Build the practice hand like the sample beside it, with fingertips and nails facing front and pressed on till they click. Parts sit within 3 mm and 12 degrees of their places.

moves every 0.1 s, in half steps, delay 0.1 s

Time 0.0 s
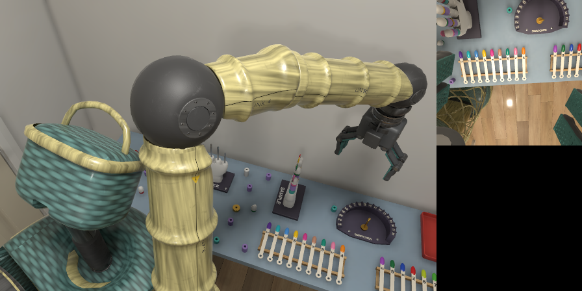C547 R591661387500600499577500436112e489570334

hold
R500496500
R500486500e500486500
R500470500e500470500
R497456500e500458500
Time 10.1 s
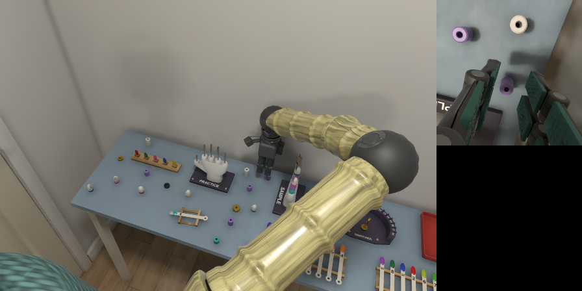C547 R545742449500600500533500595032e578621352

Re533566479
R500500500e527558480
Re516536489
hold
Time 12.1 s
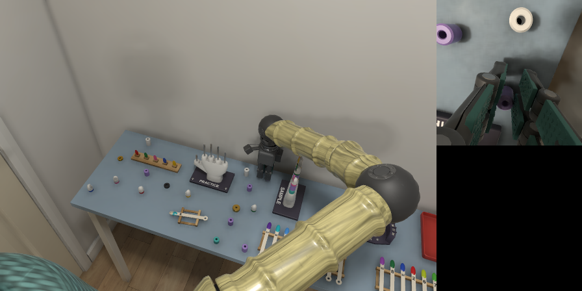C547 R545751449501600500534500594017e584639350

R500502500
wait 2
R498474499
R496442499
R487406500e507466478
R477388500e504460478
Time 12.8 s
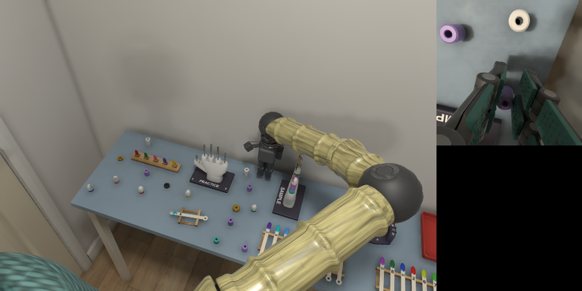C547 R545746449501600500534500594017e585637348

R465380504e497458488
R453382503
R440384503
R429386505e478450509
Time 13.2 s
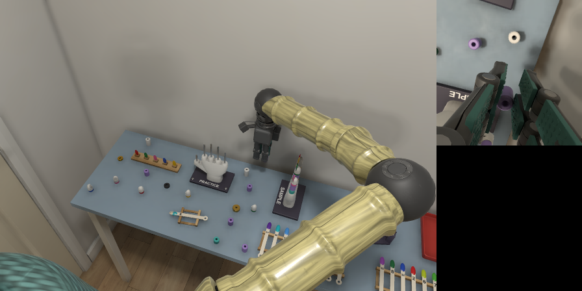C547 R538722450501600500534499594017e584628345

R418394506e474452515
R414404508e468452523
R405416507e461452529
R395426507500498500500e455452534
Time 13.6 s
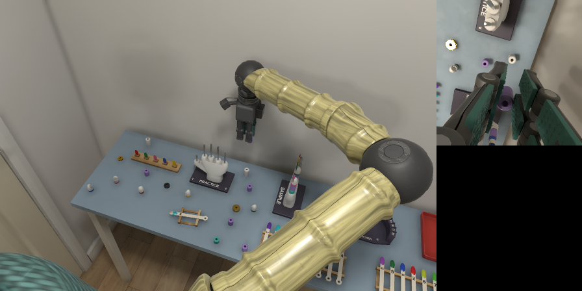C547 R522699451501600500534499594017e579617348

R385444507e448458543
R381466509e446466549
R386504510e444480555
R400540508e449498555
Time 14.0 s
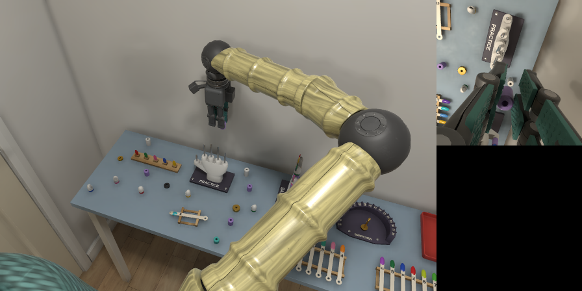C547 R499687452502600500533499594017e568608357

R421578506500500503500e462518551
R444602505e471532549
R468606503e484538538
R484594501e491538528
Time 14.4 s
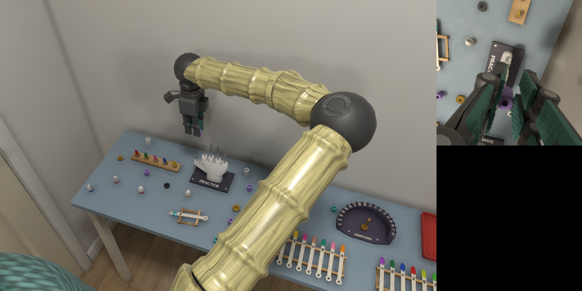C547 R481701454502600500533499594017e558610368

R496570499e497530518
R498546499e500520510
R498520499
hold
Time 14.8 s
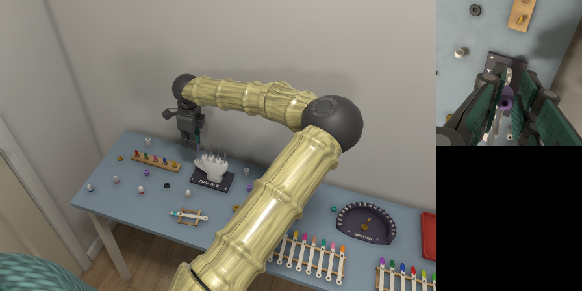C547 R479717454501600500533499594017e557616373

R500500500
hold
hold
hold
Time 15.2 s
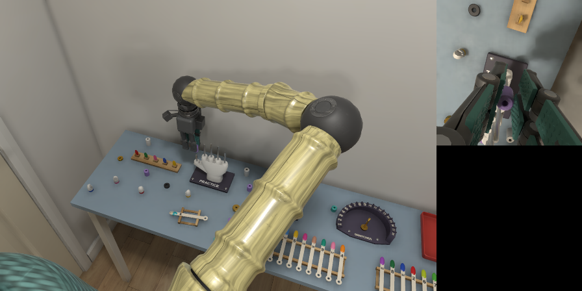C547 R479718454501600500533499594017e557617373

R501500498
hold
R500500500
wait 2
R498508499
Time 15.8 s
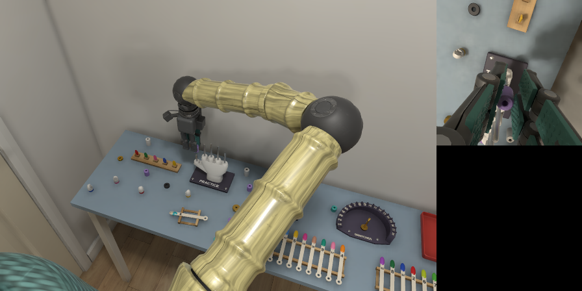C547 R479718454501600500533499594017e557617373

R500516497500498500500
R500520500
R500520500
R500528500
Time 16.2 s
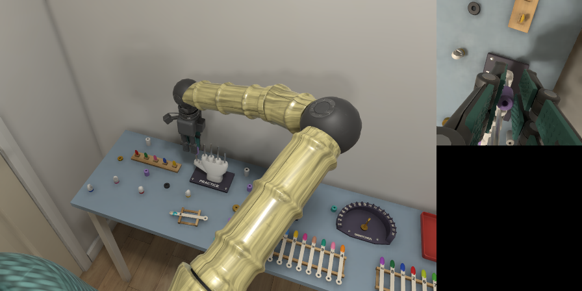C547 R479721454501600500532499595017e557618374

R500536500
R500534500e498518509
R498528499e500518507
R498520499e501514506
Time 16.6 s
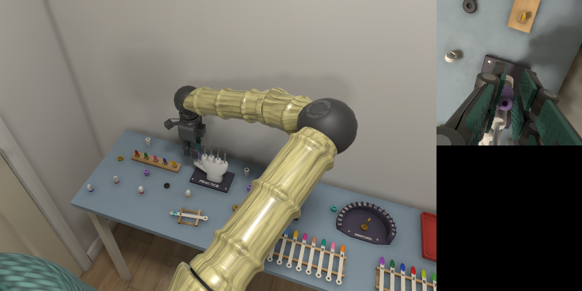C547 R479727454501600500532499595017e556621376

R498514499
R500508500
hold
hold
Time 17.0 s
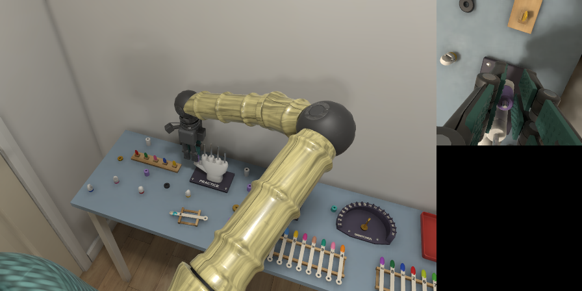C547 R479731454501600500532499595017e556623377

R498500499500500500510
R498500499500500500509
hold
hold
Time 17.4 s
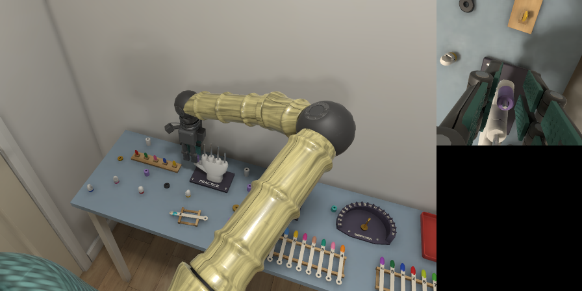C547 R479731454501600500532499595026e556623377

R500494500
R500476500
R496456499
R478452499500496500500
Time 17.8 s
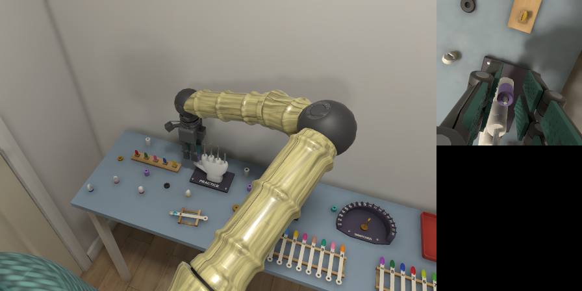C547 R479728454501600500532499595026e556622376

R454460498500494500506e480484510
R422480497498488499500e457492531
R395498497498484499500e437494545
R379516495500482500500e424502556
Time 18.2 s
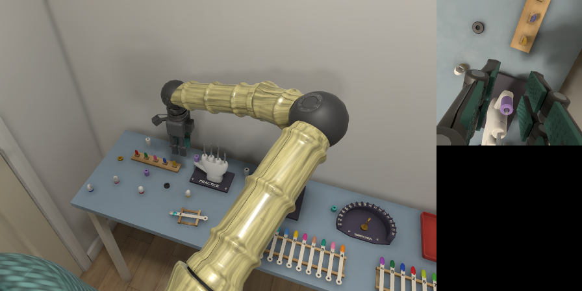C547 R467721453501600500525500597032e551618378

R378528494500482500500e420510558
R382544495500482500500e417520558
R395558497502484501500e421530553
R417566498502486501500e435536544
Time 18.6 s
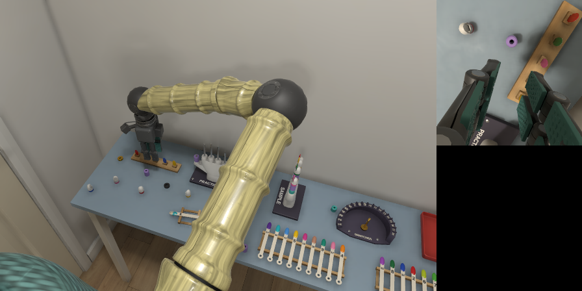C547 R442729452502600500513500599032e534619391

R441566496502490501500e452538534
R467556498
R487540500
R497520500
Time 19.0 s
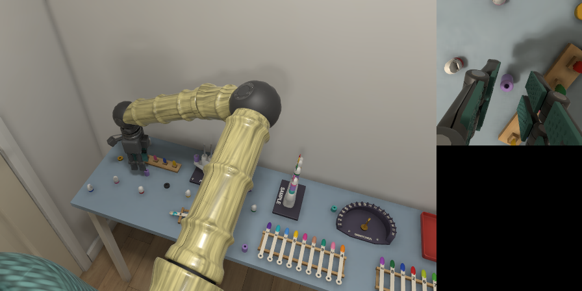C547 R431741452501600501507499600032e522627398

hold
hold
hold
hold
R502514501
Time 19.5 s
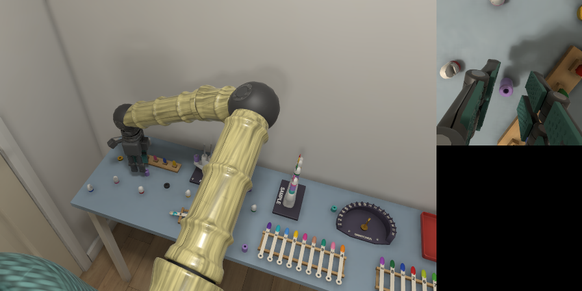C547 R431743452501600501507499600032e522628399

R503528502499498502500
R502536501
R500532500500500500500e498522506
R500524497
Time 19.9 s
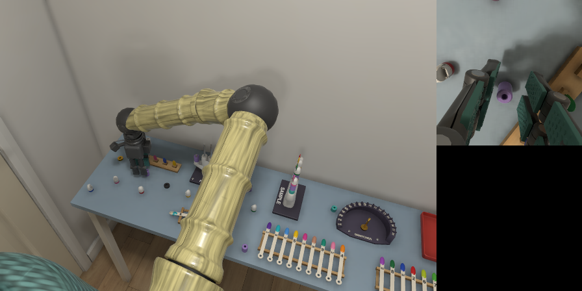C547 R431749452500600500506500600032e521631400

R501514498500500500482
R500506500
R500504500
hold
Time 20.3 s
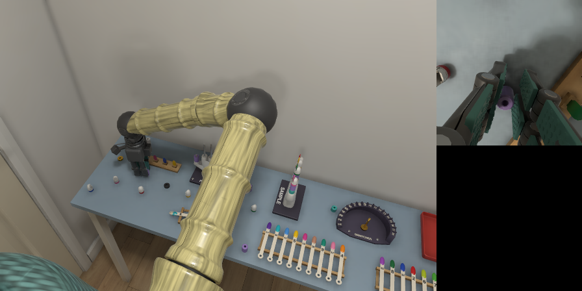C547 R431751452500600500506500600018e521633401

hold
R498502499500500500494
hold
hold
R503472500
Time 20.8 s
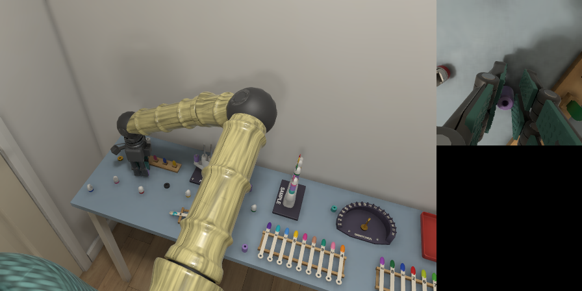C547 R431752452501600500506500600018e521633401

R513438500e519466484
R537408497500504500500e544450468
R562396494500508500500e563444455
R582394494498510499500e577444443
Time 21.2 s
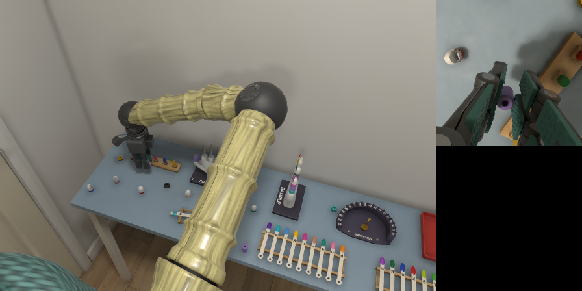C547 R436738452500600501508499600018e526626397

R595398493498510499500e578450438
R600408492498512499500e583458432
R608410493498514499500e581462428
R612418491498512499500e580470425
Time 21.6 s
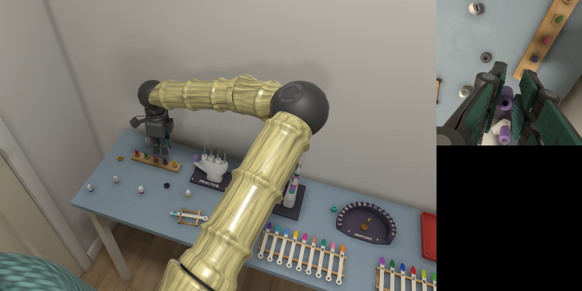C547 R457716450501600501516499599018e543616384

R616422492498512499500e577474423
R620430492498514499500e576482422
R619444491498514499500e570492425
R610466492498514499500e561502435
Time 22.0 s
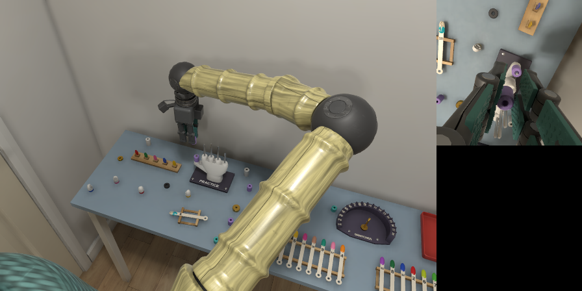C547 R481701448500600500526500597018e560610367

R592490494498510499500e546508452
R560514497500506497500e530514473
R528526499501504498500
R507522500
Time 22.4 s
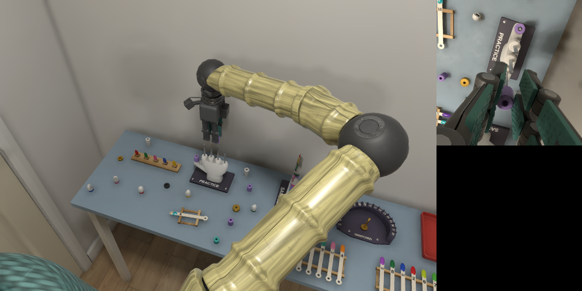C547 R498700447500600500532500595018e570612357

hold
hold
hold
R498506499
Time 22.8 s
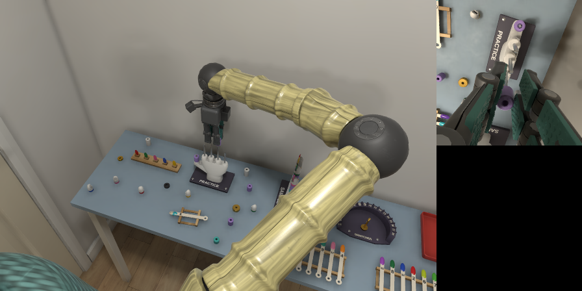C547 R499702447501600500532500595018e571613356

R498516499
R498534499
R500550500
R500552500e500522513
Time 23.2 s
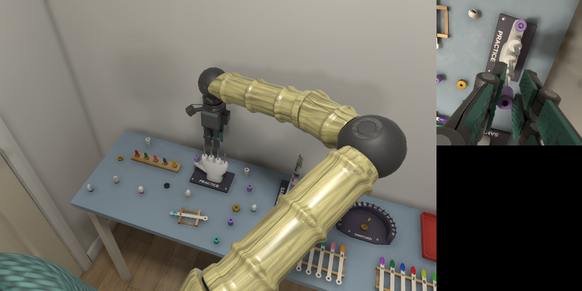C547 R499707447501600500532500595018e571614357

R500546500e502524511
R500540500500500500500
R498538499
R498530499
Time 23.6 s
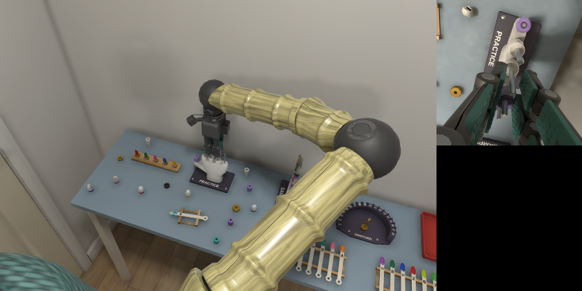C547 R499717447501600500533500595018e571619360

R498524499
hold
R500502500
hold
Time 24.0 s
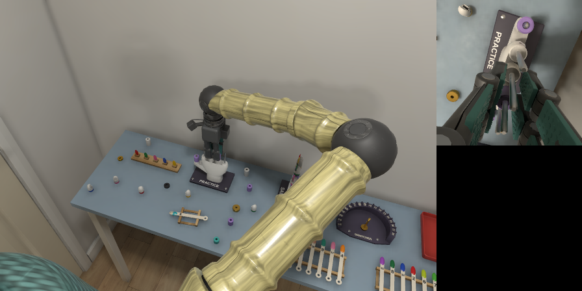C547 R499721447501600500532500595018e570620361

hold
R498500499500500500510
R498500499500500500508
hold
R500498500
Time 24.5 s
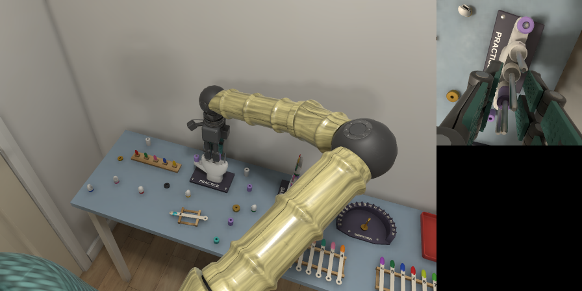C547 R499721447501600500533500595026e570620361

R500494500
R499470502
R494440501e501480488
R480412503e494470491
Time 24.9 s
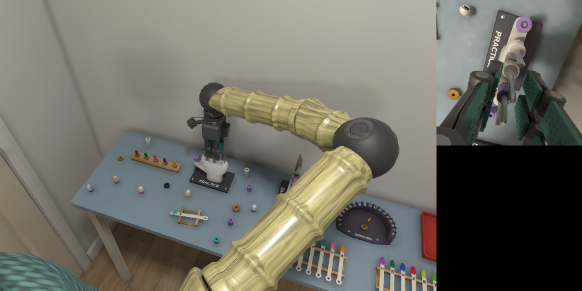C547 R499717447501600500533500595026e570619360

R461402509e479460502
R428418519e455458527
R401448526498500499509e435466551
R380482531e419476569
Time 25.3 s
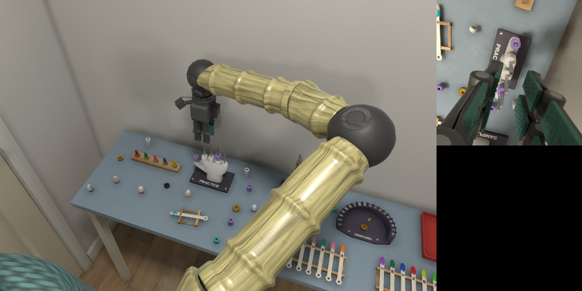C547 R488699450500600500532500595026e566611361

R372508532500500500500e411488576
R371528533e407500578
R375540534e407510575
R379552532e406520572
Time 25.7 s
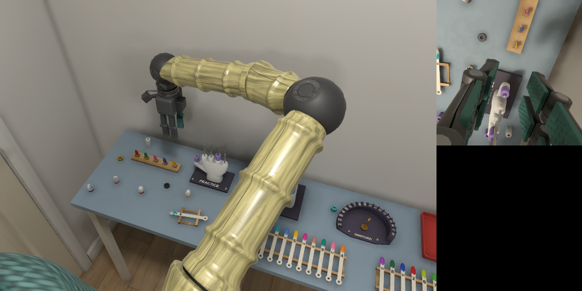C547 R461701457501600499533500595035e547608377

R383556530e407526568
R383562530e404532566
R386568530e402540562
R389576529e404546556
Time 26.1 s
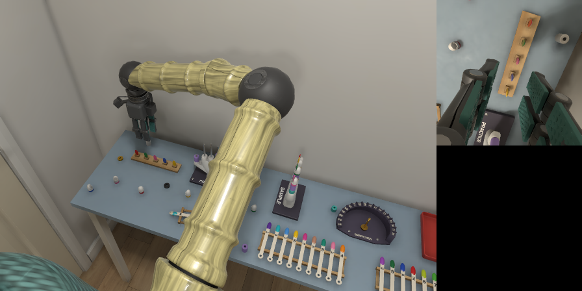C547 R436714464501600499533500595035e526613392

R394578528e405552551
R398584526e403558547
R405588524e407562541
R420588520e422562532
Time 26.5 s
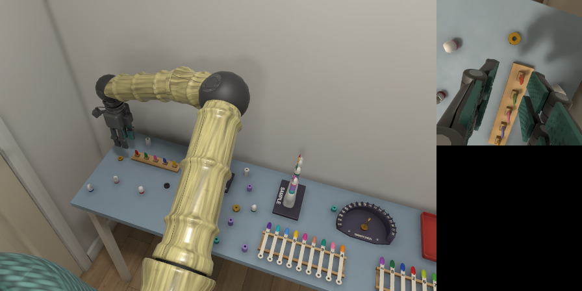C547 R414731469501600499533500595035e505624403

R440580517e438558523
R464564511e458546516
R485544506e481530508
R498522503
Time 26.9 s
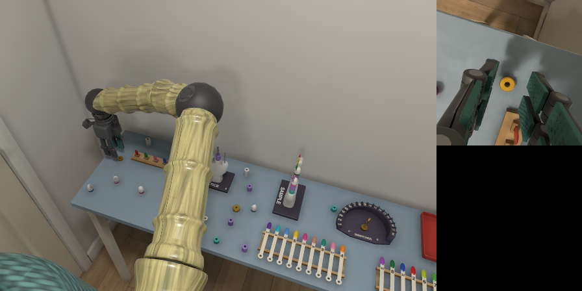C547 R402746472501600499533500595035e490636409

R500508500
hold
R500500500
R500502500
R502512501
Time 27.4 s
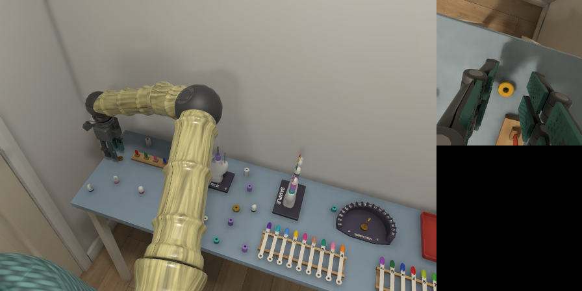C547 R402748472501600500532500595035e490638409

R502520501
R500526500
R498526499
R498520499
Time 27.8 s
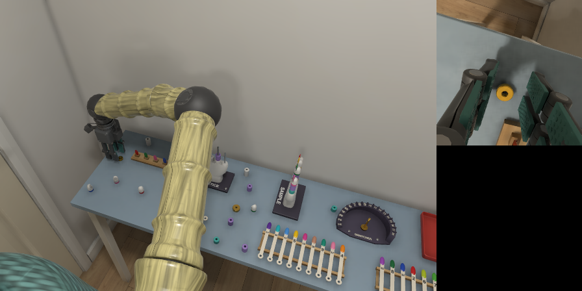C547 R402751473501600500533500595035e489640410

R500512500500500500481
R500506500
hold
hold
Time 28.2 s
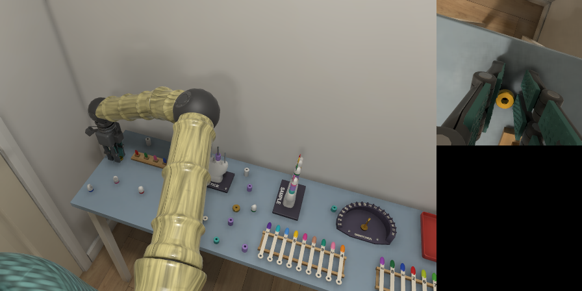C547 R402754473501600500533500595020e488642410

R504474498e512488497
R514444495500500500494e526468492
R543418489e554440481
R570408480e577432473
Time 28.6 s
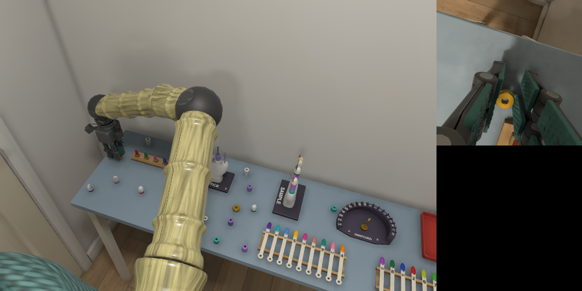C547 R403749472501600500532500595020e491638409

R592408476e593432465
R602416474e600442460
R609424471e602446454
R611430471e601450448
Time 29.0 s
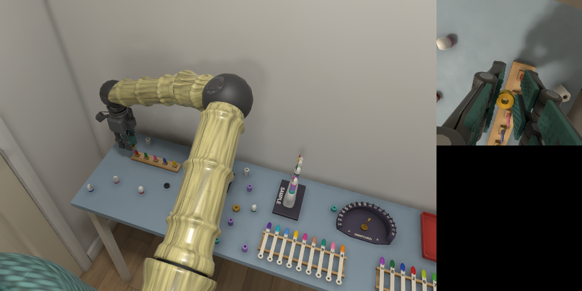C547 R421730468500600501533499595020e510624402

R614432470e603456442
R615436469e600464440
R618440468e599468434
R618444468e594474430
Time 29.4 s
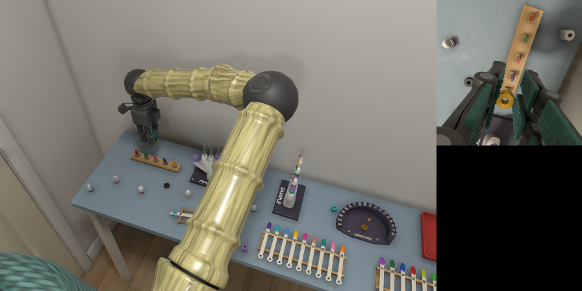C547 R445716461500600501532499595020e532614390

R620448469e591480428
R623452469e592486424
R625458466e591496421
R625468466e587502420
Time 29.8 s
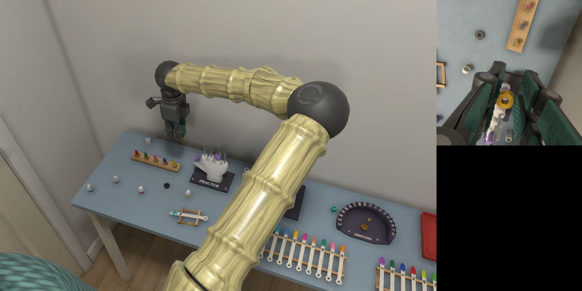C547 R470705455500600500532499595020e552610374

R614484470e572508429
R595502476e557514443
R561520485
R530526493
